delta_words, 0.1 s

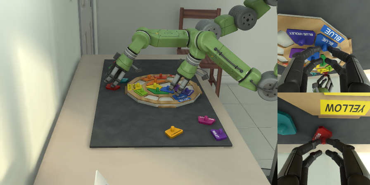R -125 587 1403, -58 81 -5, 9 0 -100, 13, tips 18 -15 147, 18 14 146, -18 12 146, -18 -13 146. L 169 578 1297, -37 91 17, -42 0 -91, 16, tips 18 17 146, 18 -15 146, -18 -9 144, -18 10 144. Base. Camera 632, 1 42 91, 100 -2 0

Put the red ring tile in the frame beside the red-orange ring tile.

R right 0 close 13t500517493i500476489m500477489r500522489 L up 9 open 10t500504500i500494500m500489502r500510502 B500500500
